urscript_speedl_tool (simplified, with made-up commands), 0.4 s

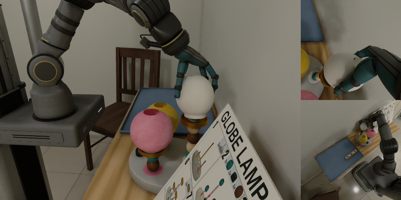R 104 185 504, 5 98 -17, 94 2 35, 78, tips 12 -8 104, 17 82 106, 4 82 106. Base. Camera 410, -1 38 93, 100 3 0

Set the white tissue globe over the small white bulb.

speedl(in_tool([0.015, -0.001, 0.002, 0.01, 0.03, 0.00]), a=5)
rq_move(70)
set_thumb([0.000, 0.000, 0.000])
set_index([0.000, 0.000, 0.000])
set_middle([0.000, -0.002, 0.001])
set_base([0.000, 0.000, 0.000])
